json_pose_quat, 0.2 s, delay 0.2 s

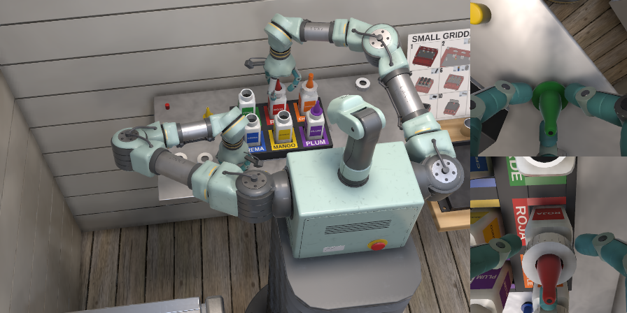R 533 82 156, 0 -1 -100, 85 -52 0, 55, tips 0 -36 147, 31 18 147, -31 18 146. L 328 244 27, 0 0 -100, -98 19 0, 35, tips 0 25 147, 22 -13 146, -22 -13 146. Base. Camera -661 318 1497, 58 -5 -81, -11 -99 -2
{"right": {"position": [0.533, 0.082, 0.156], "rotation": [0.003, 0.872, 0.489, -0.001], "gripper": 0.055, "thumb": [0.000, -0.036, 0.147], "index": [0.031, 0.018, 0.147], "middle": [-0.031, 0.018, 0.146]}, "left": {"position": [0.328, 0.244, 0.027], "rotation": [0.000, -0.635, 0.773, -0.002], "gripper": 0.035, "thumb": [0.000, 0.025, 0.147], "index": [0.022, -0.013, 0.146], "middle": [-0.022, -0.013, 0.146]}, "base": [0.000, 0.000, 0.000]}

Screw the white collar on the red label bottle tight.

{"right": {"rotation": [0.003, 0.873, 0.488, -0.002], "gripper": 0.043, "thumb": [0.000, -0.028, 0.147], "index": [0.024, 0.014, 0.147], "middle": [-0.026, 0.015, 0.147]}, "left": {"position": [0.329, 0.244, 0.027]}}
